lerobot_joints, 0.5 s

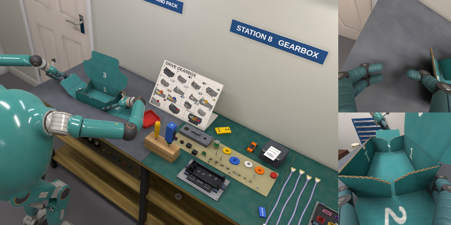R joints 69 70 -43 82 141 -60 7, 574 -182 29, 9 90 -42, 100 -9 1, 126, tips 0 -89 136, 12 80 142, -12 79 143. L joints 78 83 -50 117 -115 55 -24, 594 234 41, 58 -25 -78, 0 -95 30, 45, tips 0 32 130, 12 -30 131, -12 -30 130. Torso joints 359. Base. Camera -694 -1099 1273, 71 29 -64, 44 -89 9
{"right_j1.pos": 68.8, "right_j2.pos": 70.4, "right_j3.pos": -43.0, "right_j4.pos": 82.3, "right_j5.pos": 141.2, "right_j6.pos": -60.1, "right_j7.pos": 7.1, "right_grip.pos": 100, "right_thumb_x.pos": 0.0, "right_thumb_y.pos": -89.5, "right_thumb_z.pos": 136.3, "right_index_x.pos": 11.5, "right_index_y.pos": 79.6, "right_index_z.pos": 142.3, "right_middle_x.pos": -11.5, "right_middle_y.pos": 79.4, "right_middle_z.pos": 143.1, "left_j1.pos": 78.3, "left_j2.pos": 82.8, "left_j3.pos": -49.7, "left_j4.pos": 116.7, "left_j5.pos": -115.4, "left_j6.pos": 54.9, "left_j7.pos": -23.5, "left_grip.pos": 36, "left_thumb_x.pos": 0.0, "left_thumb_y.pos": 31.7, "left_thumb_z.pos": 129.6, "left_index_x.pos": 11.5, "left_index_y.pos": -30.1, "left_index_z.pos": 130.8, "left_middle_x.pos": -11.5, "left_middle_y.pos": -30.3, "left_middle_z.pos": 130.3, "t1.pos": 359.1, "forward.pos": 0.0, "left.pos": 0.0, "turn_left.pos": 0.0}

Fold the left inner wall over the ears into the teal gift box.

{"right_j1.pos": 69.0, "right_j2.pos": 70.1, "right_j3.pos": -43.2, "right_j4.pos": 81.8, "right_j5.pos": 141.1, "right_j6.pos": -60.6, "right_j7.pos": 6.9, "right_grip.pos": 100, "right_thumb_x.pos": 0.0, "right_thumb_y.pos": -75.2, "right_thumb_z.pos": 144.2, "right_index_x.pos": 11.5, "right_index_y.pos": 61.5, "right_index_z.pos": 149.0, "right_middle_x.pos": -11.5, "right_middle_y.pos": 69.6, "right_middle_z.pos": 146.9, "left_j1.pos": 75.3, "left_j2.pos": 81.2, "left_j3.pos": -47.6, "left_j4.pos": 114.5, "left_j5.pos": -111.2, "left_j6.pos": 46.6, "left_j7.pos": -23.4, "left_grip.pos": 35, "left_thumb_x.pos": 0.0, "left_thumb_y.pos": 31.7, "left_thumb_z.pos": 129.7, "left_index_x.pos": 11.5, "left_index_y.pos": -30.2, "left_index_z.pos": 131.1, "left_middle_x.pos": -11.5, "left_middle_y.pos": -30.4, "left_middle_z.pos": 130.3, "t1.pos": 359.1, "forward.pos": 0.1, "left.pos": 0.0, "turn_left.pos": 0.0}
